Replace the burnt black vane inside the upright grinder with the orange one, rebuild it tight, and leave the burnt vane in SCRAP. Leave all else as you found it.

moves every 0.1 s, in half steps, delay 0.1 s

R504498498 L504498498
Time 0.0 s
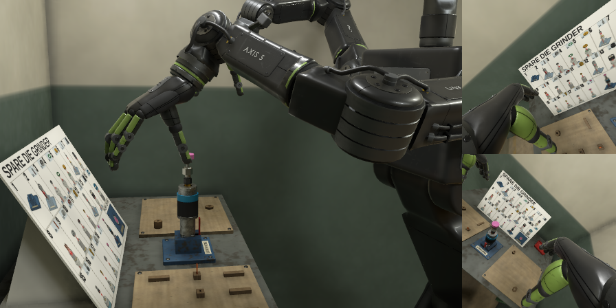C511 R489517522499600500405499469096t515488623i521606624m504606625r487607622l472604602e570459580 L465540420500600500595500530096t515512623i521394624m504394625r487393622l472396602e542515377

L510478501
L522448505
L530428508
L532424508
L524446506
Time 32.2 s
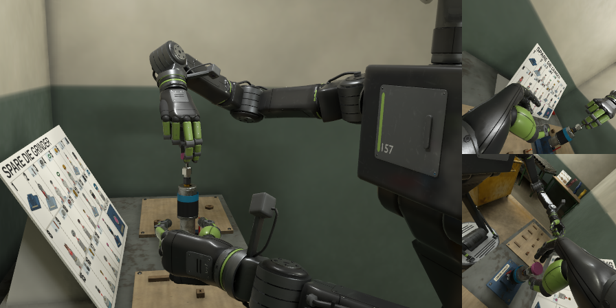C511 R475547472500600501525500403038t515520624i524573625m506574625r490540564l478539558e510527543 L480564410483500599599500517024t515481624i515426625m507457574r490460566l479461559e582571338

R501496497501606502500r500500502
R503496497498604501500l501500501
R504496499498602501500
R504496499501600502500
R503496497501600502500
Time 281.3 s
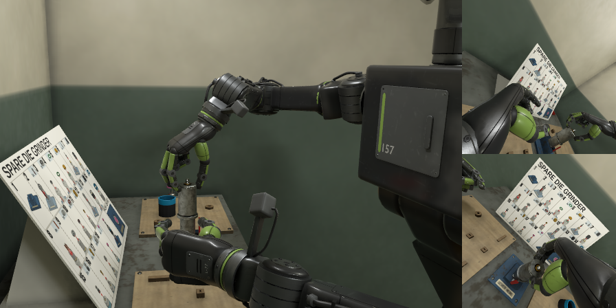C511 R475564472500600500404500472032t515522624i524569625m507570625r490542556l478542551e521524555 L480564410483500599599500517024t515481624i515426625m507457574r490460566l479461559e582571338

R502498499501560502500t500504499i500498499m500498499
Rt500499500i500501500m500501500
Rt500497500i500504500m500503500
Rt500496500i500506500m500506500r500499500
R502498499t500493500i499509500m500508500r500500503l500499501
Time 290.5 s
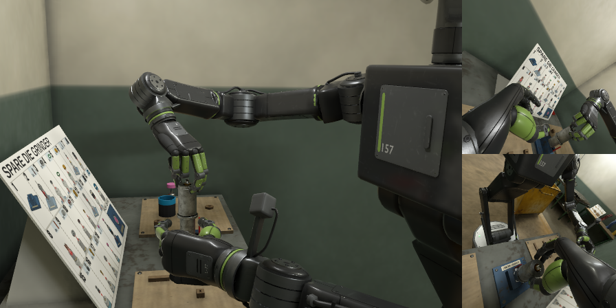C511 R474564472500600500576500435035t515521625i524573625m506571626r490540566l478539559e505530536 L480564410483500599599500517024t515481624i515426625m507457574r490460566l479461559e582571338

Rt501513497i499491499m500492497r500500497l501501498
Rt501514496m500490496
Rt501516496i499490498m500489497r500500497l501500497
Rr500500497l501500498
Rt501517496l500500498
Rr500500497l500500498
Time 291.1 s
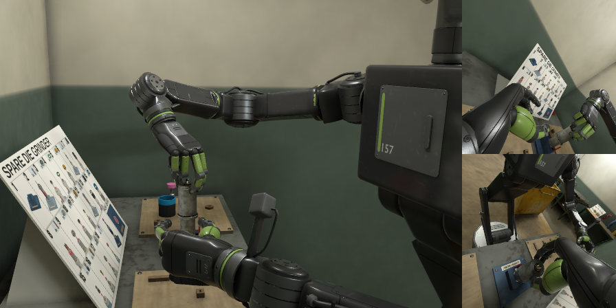C511 R474564472501600500576500435032t515523624i523571626m506570626r490540562l479539556e505530536 L480564410483500599599500517024t515481624i515426625m507457574r490460566l479461559e582571338

R503500501501512502500t501518496l500500498e504492509
R503500501501554502500i499490498r500501497l500501498
R503500501501594502500t502520495m499488496l500501498
R503500503501608502500t502522494i499489497m499487495r500501498l500501498
R503500501501608502500r500501498l500501498
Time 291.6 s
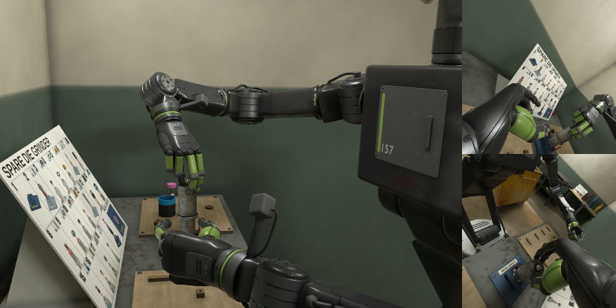C511 R474564472500600500546500411032t515523624i524571626m506570626r490541558l478540553e511529544 L480564410483500599599500517024t515481624i515426625m507457574r490460566l479461559e582571338

R500500500500602500500t503522494
R500500500500596500500m500488496r500501499l500501499
R502500499501592502500
R504498500501588502500
R504498499501588502500r499501499e501490502
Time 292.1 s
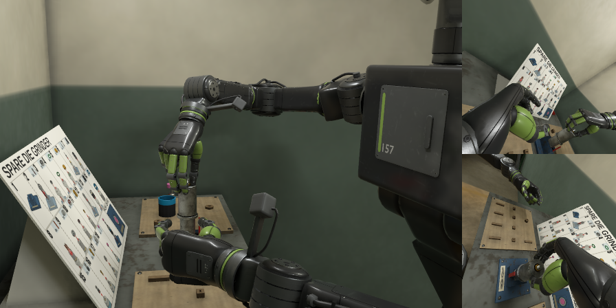C511 R474564472500600501455501411031t515523624i524570625m506569625r490542556l478542551e524525557 L480564410483500599599500517024t515481624i515426625m507457574r490460566l479461559e582571338

R502500499501590502500
R502500499500592500500
R502500499500600500500
R501498497503602501500t502518496i499491498m500491497
R501498497503568501500t501507499i499497500m500496499
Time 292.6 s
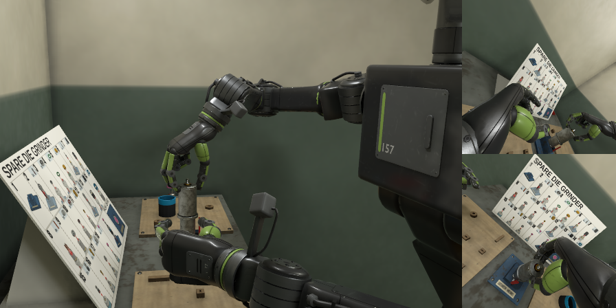C511 R475564473500600499402500478031t515523624i524570625m506569625r489543556l478542551e518526552 L480564410483500599599500517024t515481624i515426625m507457574r490460566l479461559e582571338

Rt500499500i500501500m500501500
Rt500497500i500503500m500503500
Rt501496500i500505500m500505500
Rt501492500i500509500m500510500r500499502l500500502
R502498499500502500500i500506500m500508500r500498506l501498505
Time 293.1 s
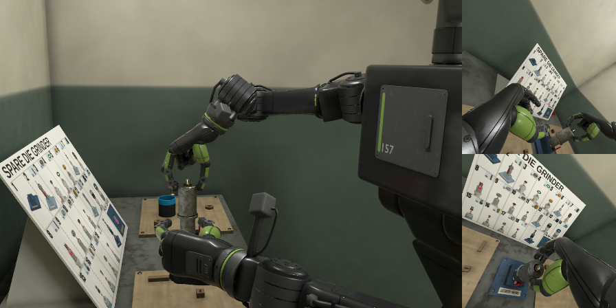C511 R474564472500600500400500508039t515519625i524573625m506572625r489543556l478542551e512528546 L480564410483500599599500517024t515481624i515426625m507457574r490460566l479461559e582571338

Rt500497500m500504500r500499504l501497505
Rr500499507l501498505
Rl500500503
Rt500501500r500500504l500500502
Rl500500502
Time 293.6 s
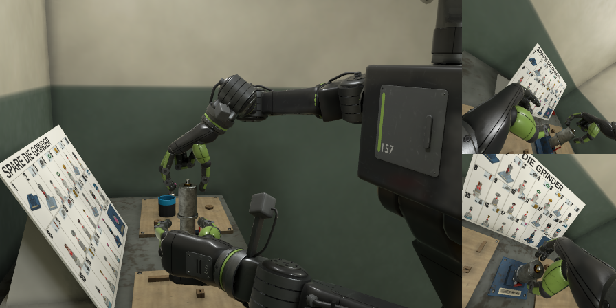C511 R474564472500600500400500509050t515514625i524579625m506579626r490540564l478539558e512528545 L480564410483500599599500517024t515481624i515426625m507457574r490460566l479461559e582571338

R502498499500494500500l501500501
R502498499500458500500l501500501
R504498499499416498500
R505498502499400498500r500500501
R503496501498404501500
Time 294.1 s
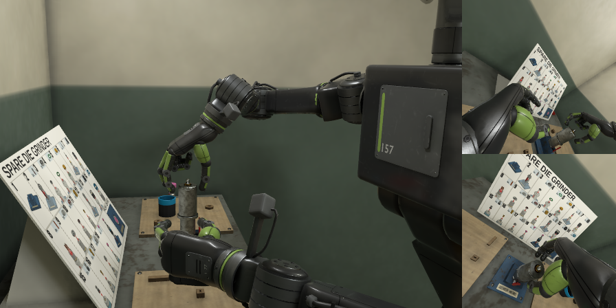C511 R474564472501600501403501477050t515514625i524579625m506579626r490541566l479539559e518527552 L480564410483500599599500517024t515481624i515426625m507457574r490460566l479461559e582571338

R500496500496408501500
R499496498497410499500
R500496500497412499500
R502498499497412499500
R502498499498410501500
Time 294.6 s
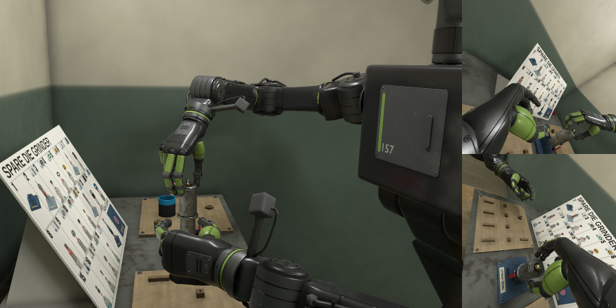C511 R474564472501600501456501410050t515514625i524579625m506579626r490541566l479539560e524525557 L480564410483500599599500517024t515481624i515426625m507457574r490460566l479461559e582571338

R503496497498404501500
R504496499498396501500e441512439
R502496499498390501500
R502498499500390500500
R503498497502418499500
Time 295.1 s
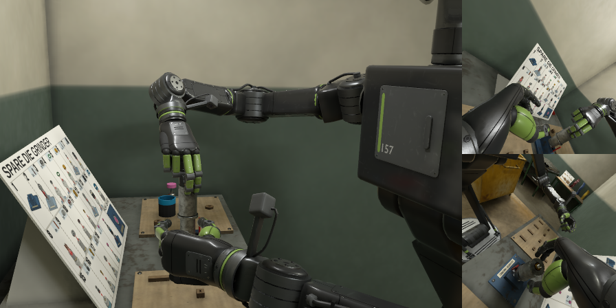C511 R474564473500600500547500412050t515514625i524579625m506579626r490541566l479539560e511529544 L480564410483500599599500517024t515481624i515426625m507457574r490460566l479461559e582571338

R504496499502464499500
hold
Rt500501500i500499500m500498500
Rt500505500i500495500m500495500
Rm500494500
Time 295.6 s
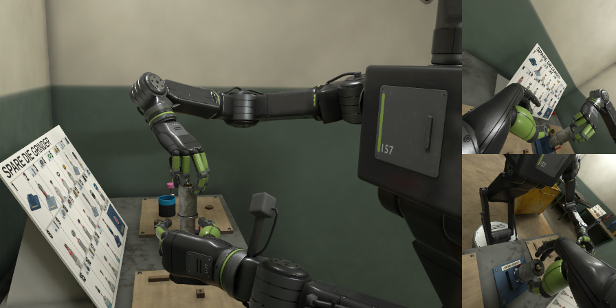C511 R475564472500600500576500435049t515514625i524579625m506579626r490541566l479539560e505530536 L480564410483500599599500517024t515481624i515426625m507457574r490460566l479461559e582571338

Rt500505500i500495500m500494500
Rt500505500i500495500m500494500
Rt499504500i500495500m500499500
Rt499505500i500495500
Rt500504499i499498500m500496499
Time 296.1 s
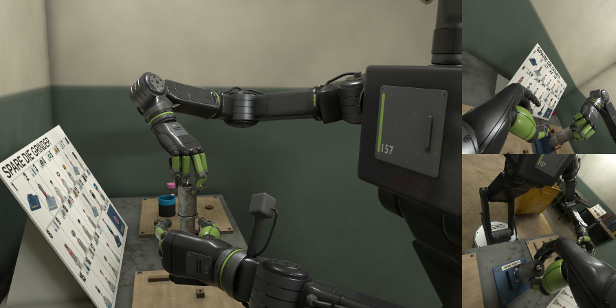C511 R474564472500600500576500435036t515521625i524571626m506572626r490541566l479539560e505530536 L480564410483500599599500517024t515481624i515426625m507457574r490460566l479461559e582571338

Rt501512497i499494498m500491497r500500497l500500498
Rt501515496i499492498m500490497
R502498499r500500497l501500497
Rt501515497i499492499m499491498r500500497
Rl501501498
Rr500500497l500500498
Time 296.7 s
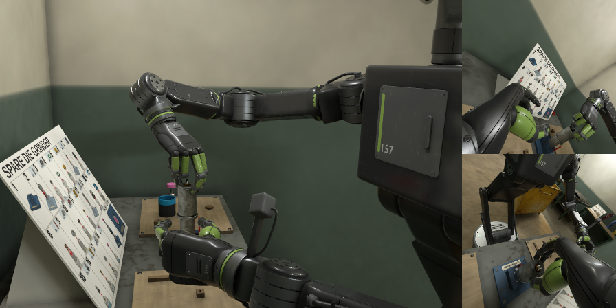C511 R474564472500600500576500435033t515523624i524570625m506571625r490540563l479539557e505530536 L480564410483500599599500517024t515481624i515426625m507457574r490460566l479461559e582571338

hold
R502500499501528502500m500491497r500501497l500500498
R502500499501574502500e538492558
R503500501501602502500t502517496i499492498r500501497l500501498
R501500504501610502500t502519496i498491498m500490497l500501498
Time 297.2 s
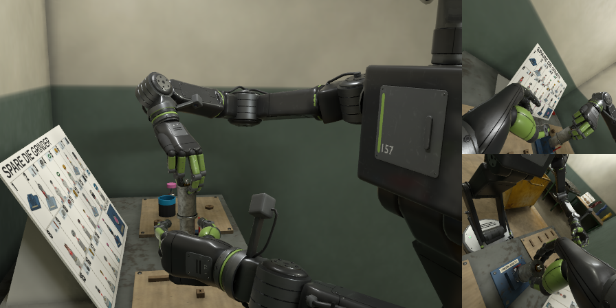C511 R474564472500600501556501417032t515522624i524570626m506570626r490541559l479540554e509530542 L480564410483500599599500517024t515481624i515426625m507457574r490460566l479461559e582571338

R501500502500606500500t502521494i498490497m500489496r500501498
R502500499500598500500t502522494m500488496l500501499
R502500499501594502500r500501499l500501499
R503500501501590502500r500501499
R503500501501588502500
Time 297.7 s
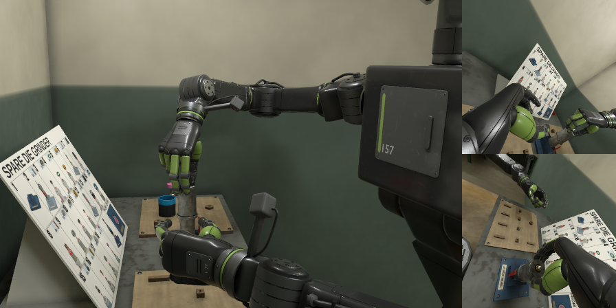C511 R474564472500600501464501407032t515523624i524569625m506570625r490542556l478542551e523526557 L480564410483500599599500517024t515481624i515426625m507457574r490460566l479461559e582571338

R502500499500588500500
R502500499500592500500
R502500499503596501500
R502500499503602501500
R502498499501590502500t501513497i499494499m500493498
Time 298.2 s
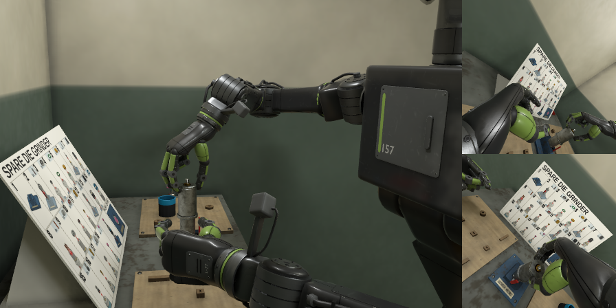C511 R475564472500600500406500467032t515523624i524569625m506570625r490543556l478542551e520527554 L480564410483500599599500517024t515481624i515426625m507457574r490460566l479461559e582571338

R502498499503550501500t500502500i500499500m500499500
R502498499502516499500t500498500i500502500m500502500
Rt500497500i500504500m500504500
Rt501494500i500508500m500508500r500499501l500499501
Rt500493500i500508500m500508500r500499502
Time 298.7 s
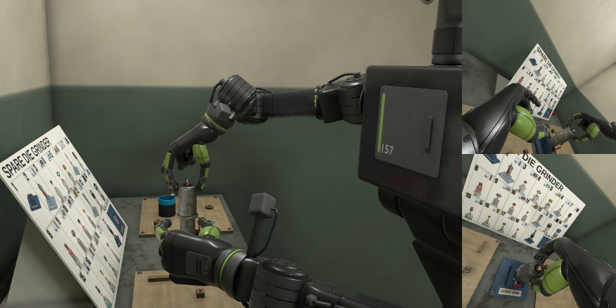C511 R474564472500600500400500508037t515519624i524571625m507572626r490543556l478542551e512530545 L480564410483500599599500517024t515481624i515426625m507457574r490460566l479461559e582571338

Rt500495500m500505500r500498506l501498505
R502498499t500499500r500499504l501499503
Rl501499506
Rr500498503
Rr500498503l500499504
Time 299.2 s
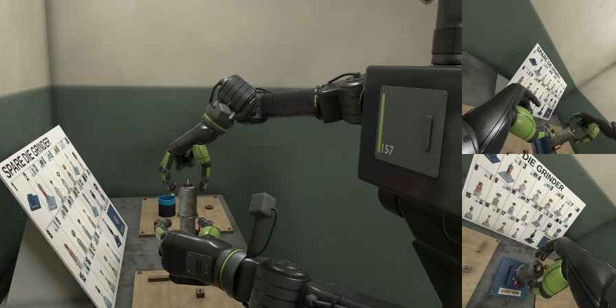C511 R474564472500600500400500508050t515514625i524579625m507580626r490541561l478540556e512530545 L480564410483500599599500517024t515481624i515426625m507457574r490460566l479461559e582571338

Rr500499503l500500502
R502498499500482500500
R504498499500440500500r500501501e539484545
R504498500499408498500r500501501
R503496503497402499500r500501501
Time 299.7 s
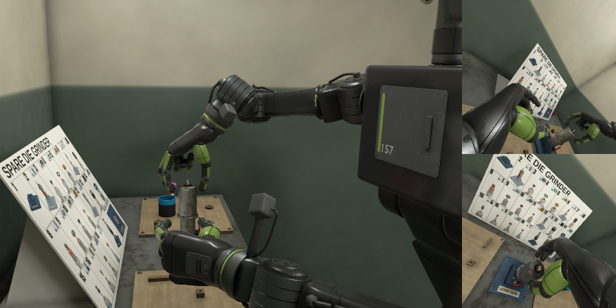C511 R474564472500600501401500488050t515514625i524579625m507580626r490539565l478539560e516528550 L480564410483500599599500517024t515481624i515426625m507457574r490460566l479461559e582571338

R503498501498406501500
R501496497498410501500r500500501
R501496497497410499500
R500498500497410499500
R502498499497408499500
